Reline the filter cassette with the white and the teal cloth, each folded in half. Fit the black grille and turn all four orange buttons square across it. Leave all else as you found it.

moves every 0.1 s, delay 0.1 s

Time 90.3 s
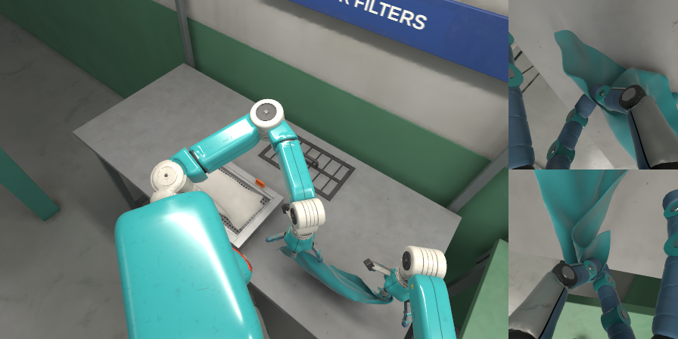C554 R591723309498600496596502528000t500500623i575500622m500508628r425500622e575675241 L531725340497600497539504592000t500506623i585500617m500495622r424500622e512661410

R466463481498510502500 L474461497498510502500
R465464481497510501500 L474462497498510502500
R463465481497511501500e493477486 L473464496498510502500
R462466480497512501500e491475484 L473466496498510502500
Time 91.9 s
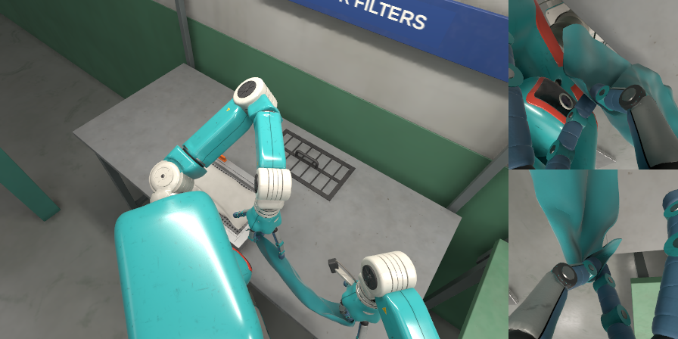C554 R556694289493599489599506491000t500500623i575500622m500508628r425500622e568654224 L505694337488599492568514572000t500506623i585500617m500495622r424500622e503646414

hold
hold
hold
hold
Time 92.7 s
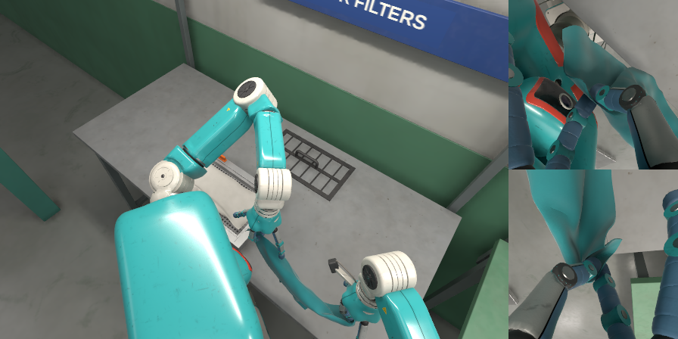C554 R556694289493599489599506491000t500500623i575500622m500508628r425500622e568654224 L505694337488599492568514572000t500506623i585500617m500495622r424500622e503646414

hold
hold
hold
hold
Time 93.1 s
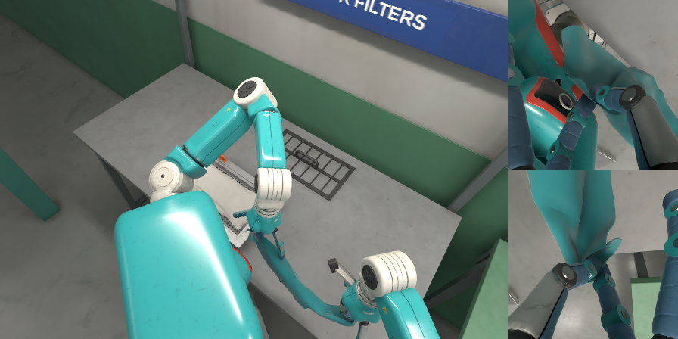C554 R556694289493599489599506491000t500500623i575500622m500508628r425500622e568654224 L505694337488599492568514572000t500506623i585500617m500495622r424500622e503646414

hold
hold
hold
hold
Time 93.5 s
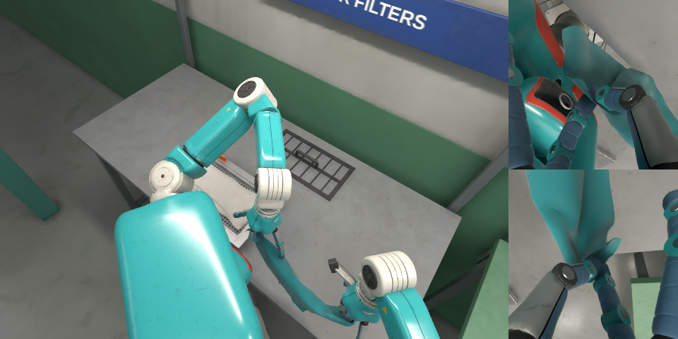C554 R556694289493599489599506491000t500500623i575500622m500508628r425500622e568654224 L505694337488599492568514572000t500506623i585500617m500495622r424500622e503646414

hold
hold
hold
hold
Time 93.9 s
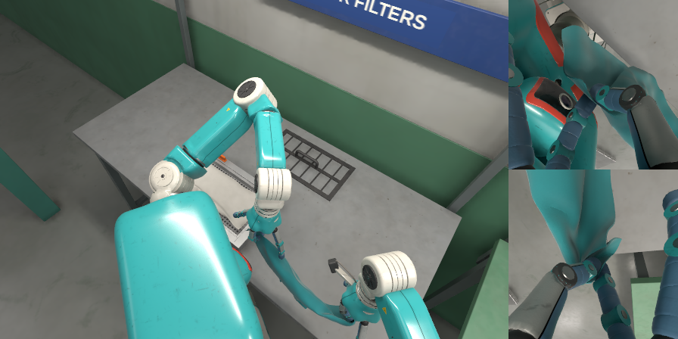C554 R556694289493599489599506491000t500500623i575500622m500508628r425500622e568654224 L505694337488599492568514572000t500506623i585500617m500495622r424500622e503646414

hold
hold
hold
hold
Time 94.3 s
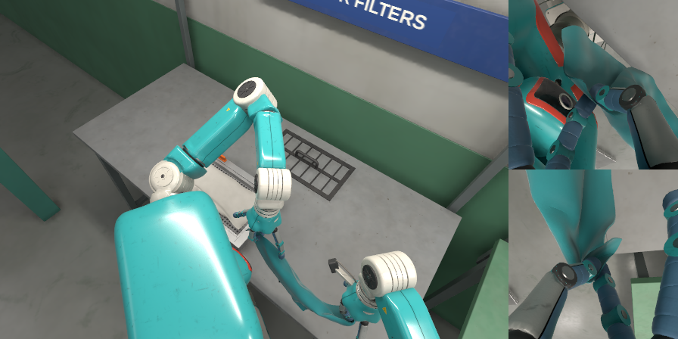C554 R556694289493599489599506491000t500500623i575500622m500508628r425500622e568654224 L505694337488599492568514572000t500506623i585500617m500495622r424500622e503646414

hold
hold
hold
hold
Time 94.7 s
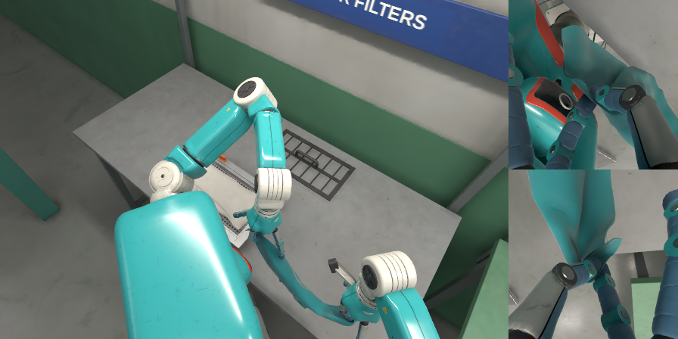C554 R556694289493599489599506491000t500500623i575500622m500508628r425500622e568654224 L505694337488599492568514572000t500506623i585500617m500495622r424500622e503646414

hold
hold
hold
hold
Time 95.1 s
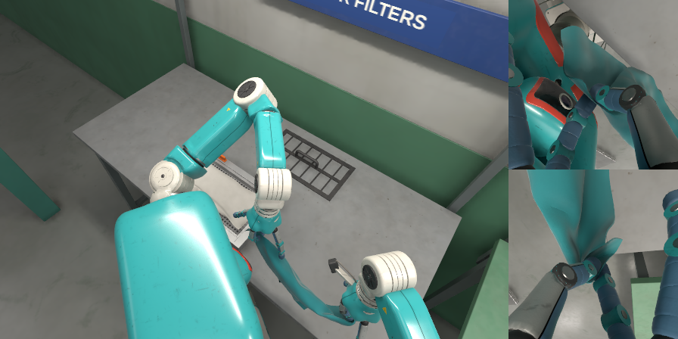C554 R556694289493599489599506491000t500500623i575500622m500508628r425500622e568654224 L505694337488599492568514572000t500506623i585500617m500495622r424500622e503646414

hold
hold
hold
hold
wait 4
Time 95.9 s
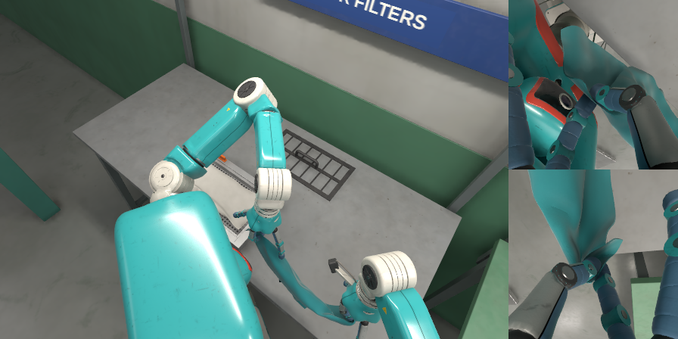C554 R556694289493599489599506491000t500500623i575500622m500508628r425500622e568654224 L505694337488599492568514572000t500506623i585500617m500495622r424500622e503646414

hold
hold
hold
hold
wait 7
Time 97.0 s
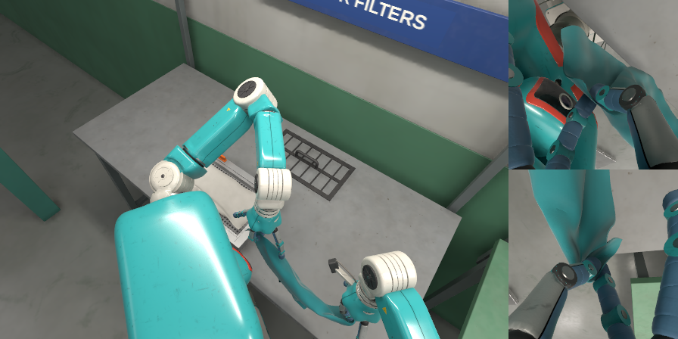C554 R556694289493599489599506491000t500500623i575500622m500508628r425500622e568654224 L505694337488599492568514572000t500506623i585500617m500495622r424500622e503646414

hold
hold
hold
hold
hold
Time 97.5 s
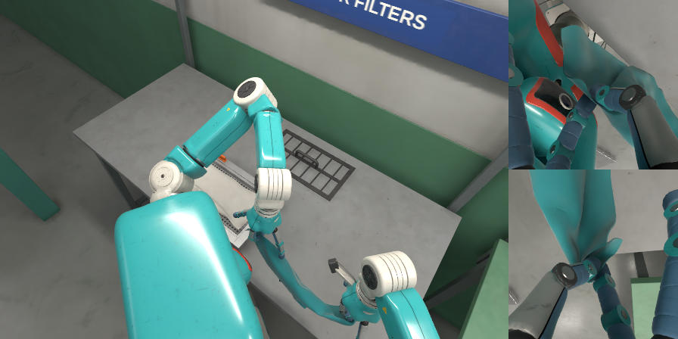C554 R556694289493599489599506491000t500500623i575500622m500508628r425500622e568654224 L505694337488599492568514572000t500506623i585500617m500495622r424500622e503646414

hold
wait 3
R503509504 L504509505
R508519510 L509520510
R513527515 L513527515
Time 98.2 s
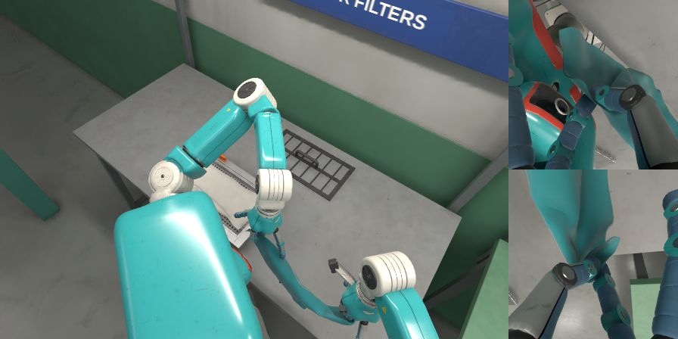C554 R557697290493599489599506491000t500500623i575500622m500507628r425500622e568655225 L507697339488599492568514572000t500506623i585500617m500495622r424500622e503647415

R516530516 L515530517500500499500
R517530517502500499500e507516513 L516530518501500498500
R518528520503500498500e506514513 L518529520502500497500
R521528522504500497500e506516514 L520528522503500496500
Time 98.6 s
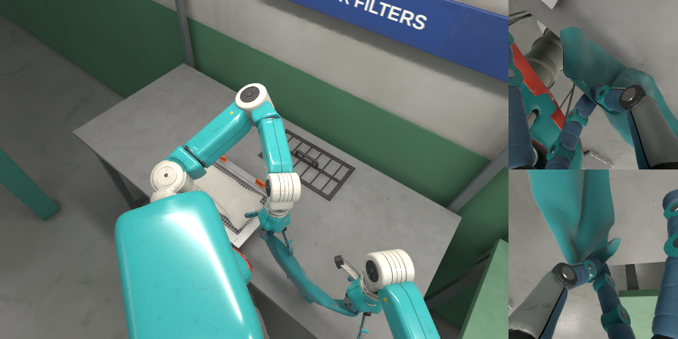C554 R564710298493599490599506491000t500500623i575500622m500507628r425500622e572662230 L514711346490599493568512572000t500506623i585500617m500495622r424500622e503656420

R522527524505500496500e505515514 L522527524504500495500
R523526524505500496500e505517514 L523526524504500495500
R523525524505500496500e504516515 L522526525504500495500
R522526524505500496500e504517515 L522526525504500494500e494512510
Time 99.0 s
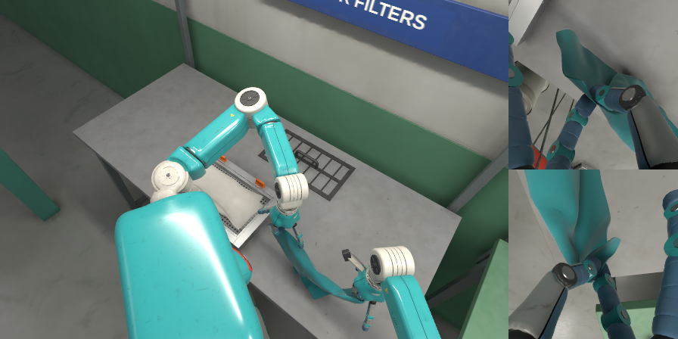C554 R574722309498600496600502491000t500500623i575500622m500507628r425500622e574669237 L524723356496600498569504573000t500506623i585500617m500495622r424500622e501664426

R522526524506500496500e503517514 L522526525504500494500
R523525524506500496500e503517516 L522525524504500495500
R523527523505500497500 L522527524504500495500
R523526524505500497500 L523526525504500494500
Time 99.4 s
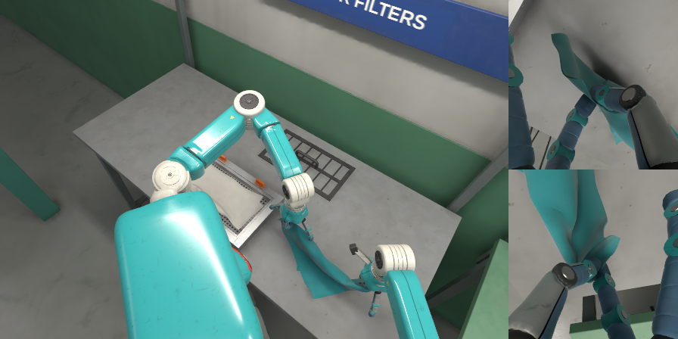C554 R585734319503600504600498491000t500500623i575500622m500507628r425500622e575676244 L534735367504600503569495573000t500506622i585500617m500495622r424500622e499669429

R522526524505500496500 L522526525504500495500
R521525523505500496500 L521525524503500495500
R521524522506500496500 L521524523504500494500
R520521521506500495500 L519521522504500494500
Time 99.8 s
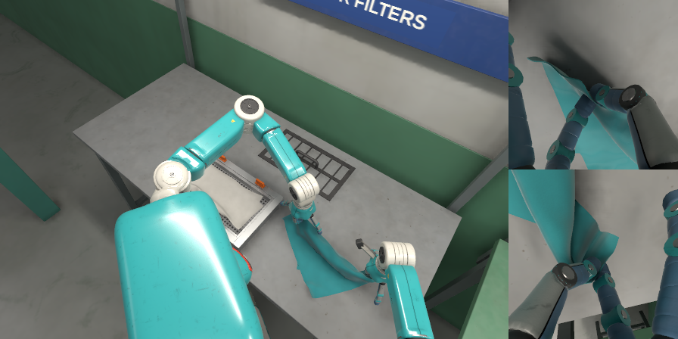C554 R595746330507599511599494490000t500500623i575500622m500507628r425500622e575684252 L545747378511599508568486572000t500506622i585500617m500495622r424500622e498676432

R519518519507500495500 L518519519504500494500
R516515517506500496500 L515516517505500494500
R513512513505500496500 L512512513504500495500
R507506507 L507505508502500497500
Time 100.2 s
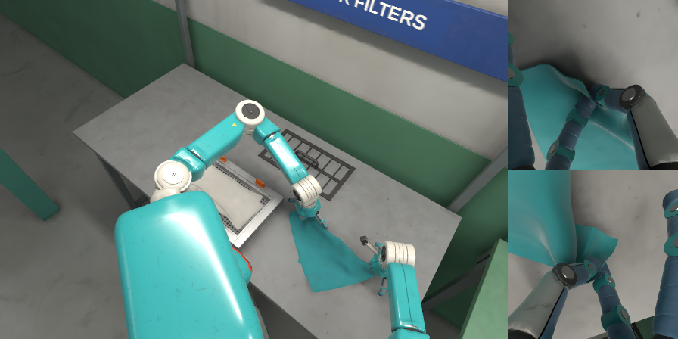C554 R603754339513597520599489490000t500500623i575500622m500508628r425500622e574691259 L553755386520597515566476571000t500505622i585500617m500495622r424500622e497681432

hold
L499499500
hold
Lt500489493
Lt500496496i502500498m500508494r495500498
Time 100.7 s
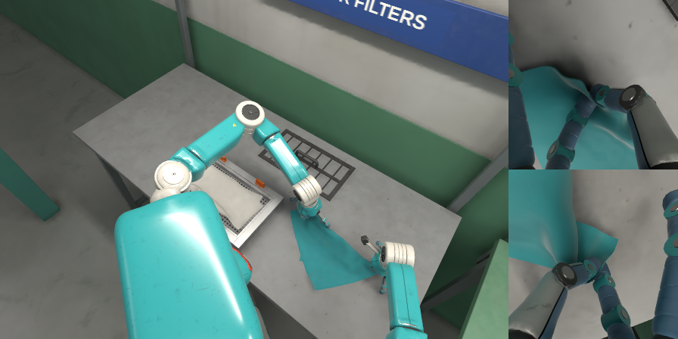C554 R604756340515596522599487489000t500500623i575500622m500507628r425500622e573692260 L554756388521596516566474571000t500505622i585500617m500495622r424500622e497682433

Lt500509500i505500496m500493499r488500493
Lt500518501i510500492m500482501r482500488
Lt500518501m500479502r485500489
R499499500 Li507500494m500485502r490500492
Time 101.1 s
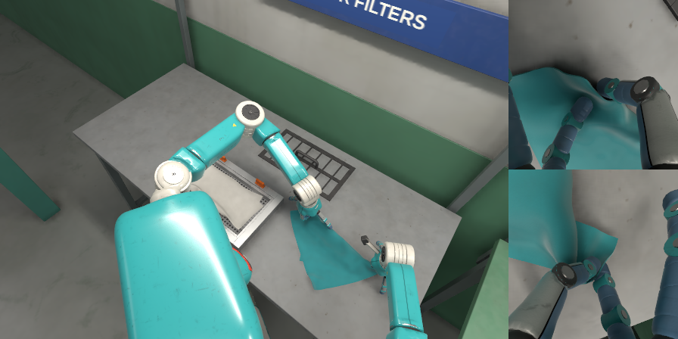C554 R604756340515596522599487489000t500500623i575500622m500507628r425500622e574692260 L554756388521597516566474571018t500518623i591500613m500486622r411500614e497682433

Lt500504500
Lm500498500
L499497500
L499487499
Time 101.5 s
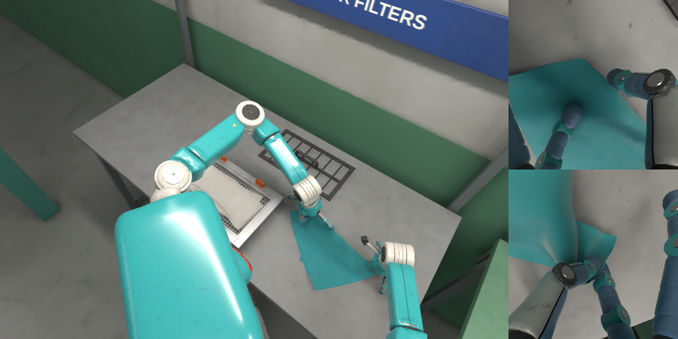C554 R604756340515597522599487489000t500500623i575500622m500507628r425500622e573692260 L554756388521597516566474571036t500525623i596500608m500475623r404500608e497682433

L499476498e499483501
L498466493499498501500
L496461484497495502500
L494467471495492505500
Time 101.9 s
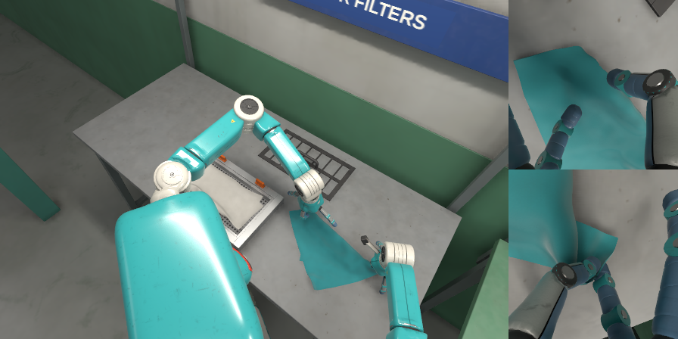C554 R604756340515596522599487489000t500500623i575500622m500507628r425500622e574693260 L553746386520597515565476572036t500525623i596500608m500475623r404500608e497676432

L491478461493489507500
L491478458493488507500
L491472461493488507500
L491467465493489506500
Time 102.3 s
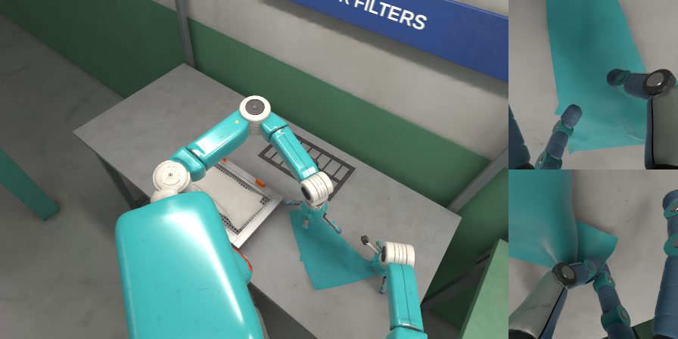C554 R604756340515596522599487489000t500500623i575500622m500507628r425500622e574693260 L550735370509599508554489584036t500525623i596500608m500475623r404500608e503672426

L492466469494491505500
L494472476496493504500
L496480483497495503500
L498489491
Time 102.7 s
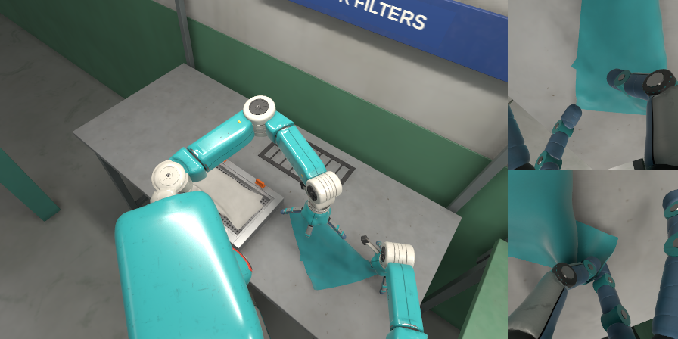C554 R604756340515596522599487489000t500500623i575500622m500507628r425500622e574693260 L547722358501600501543499590036t500525623i596500608m500475623r404500608e507666420

hold
L499499500
L499499500
hold
L499500499500499500500
L501506493500494500500t500496499i499500501m500506498r500500501
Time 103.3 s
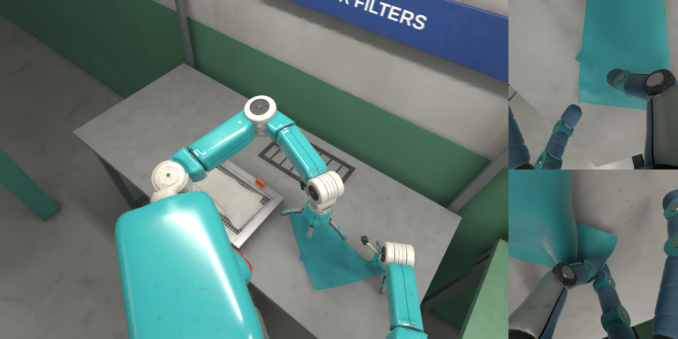C554 R604756340515596522599487489000t500500623i575500622m500507628r425500622e574693260 L546721356500600500542500591036t500525623i596500608m500475623r404500608e508665419

L503514486500489500500t500498500i500500501m500501500
L505522480500484500500t500496499i499500501m500506498r501500501
L506527476500480500500t500501501i499500500m500498501r501500500
L507530474500478500500i500500499m500498501
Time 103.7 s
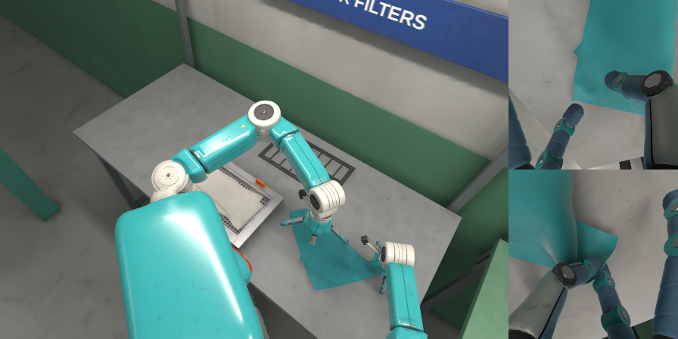C554 R604756340515596522599487489000t500500623i575500622m500507628r425500622e574693260 L548727351500600500528500596030t500522623i596500608m500478622r404500609e511668414

L507530473500478500500i502500498r499500499
L506529473500478500500i502500498r499500500
L506528474500479499500r500500501
L505526479500484499500i502500498r500500501e510512477
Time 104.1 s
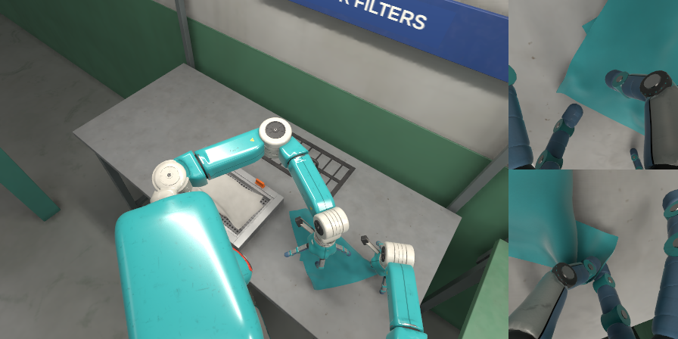C554 R604756340515596522599487489000t500500623i575500622m500507628r425500622e574693260 L551740340499600500495500600033t500523623i593500611m500477623r404500608e518675404

L504523484500490500500i502500498e508498478
L503520488500494500500i502500498e506491481
L502518492i502500498r499500499e503492484
L501516494e503499489
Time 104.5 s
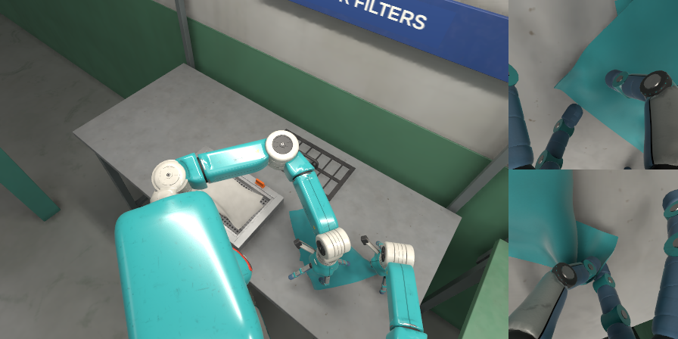C554 R604756340515596522599487489000t500500623i575500622m500507628r425500622e573692260 L553751332499600500477500597033t500523623i591500613m500477623r405500610e522676394

L501513495e502504492
L500507497
hold
L499499499
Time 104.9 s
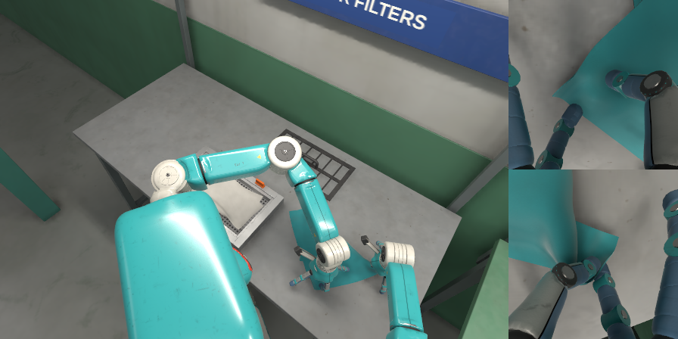C554 R604756340515596522599487489000t500500623i575500622m500507628r425500622e573692260 L553758330500600500477500597033t500523623i590500614m500477623r405500610e523676390

hold
hold
L500499501500503500500
L500501502500505500500
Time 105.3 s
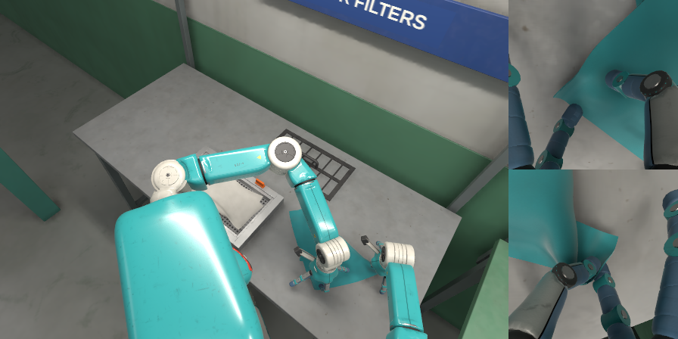C554 R604756340515596522599487489000t500500623i575500622m500507628r425500622e573692260 L553758330500600500478500597033t500523623i590500614m500477623r405500610e523677390

L500504502500504500500
L500507501
hold
L499502500
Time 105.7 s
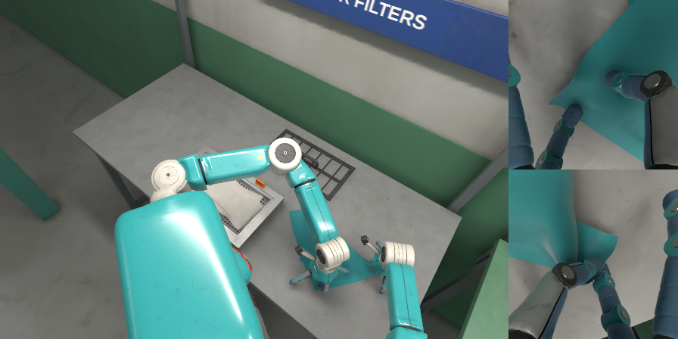C554 R604756340515596522599487489000t500500623i575500622m500507628r425500622e573692260 L554760330499600500482500598033t500523623i590500614m500477623r405500610e523678390

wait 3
Lt500496500i506500495m500503501
Lt500495500m500504501
Lt500495500
Lt500495500m500504500
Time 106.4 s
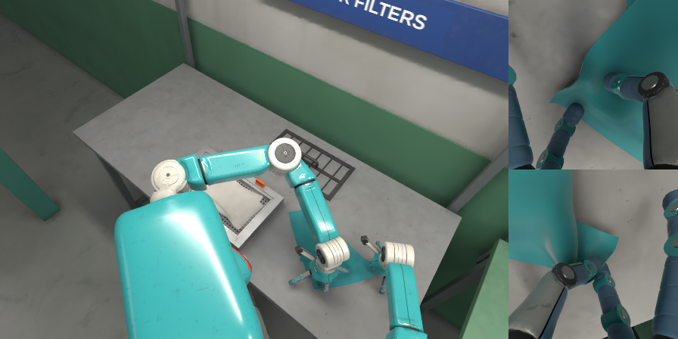C554 R604756340515596522599487489000t500500623i575500622m500507628r425500622e573692260 L554760330500600500482500598027t500520623i593500611m500480623r405500610e523678390

Lt500496500m500504500
L499503500t500496500m500504500
Lt500496501m500503501
Lt500497501m500503501
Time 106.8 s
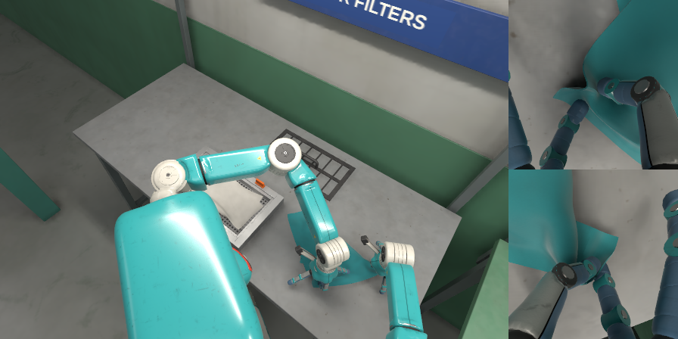C554 R604756340515596522599487489000t500500623i575500622m500507628r425500622e573692260 L554760330500600500482500598013t500513622i596500609m500486622r405500610e523678390

Lt500497501m500503501
Lt500496501m500503501
Lt500497501m500503501
Lt500496501m500503501
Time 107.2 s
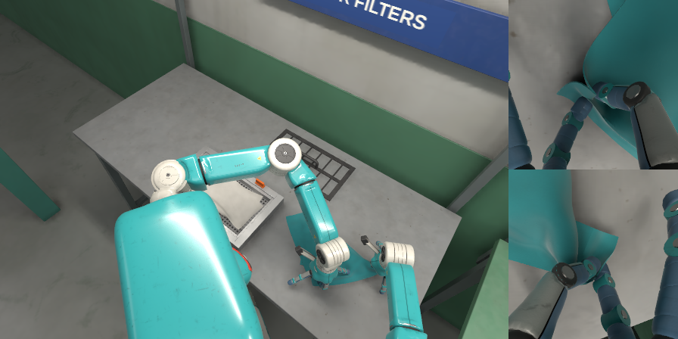C554 R604756340515596522599487489000t500500623i575500622m500507628r425500622e573692260 L554760330500600500482500598004t500507622i596500609m500490622r405500610e523678390

L498502501t500500501m500504500
Lt500497498m500504498
Lt500491495i498500501m500512494r501500500
Lt500487492i496500504m500518489r503500503
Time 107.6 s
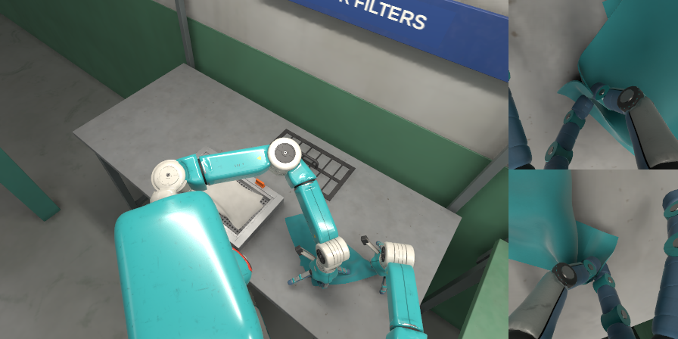C554 R604756340515596522599487489000t500500623i575500622m500507628r425500622e573692260 L554759330500600500482500598002t500506624i596500609m500491623r405500610e523678390

Lt500486492i493500505m500519489r506500504
Li494500505r505500504
Li495500504r505500504
Li494500504r506500504
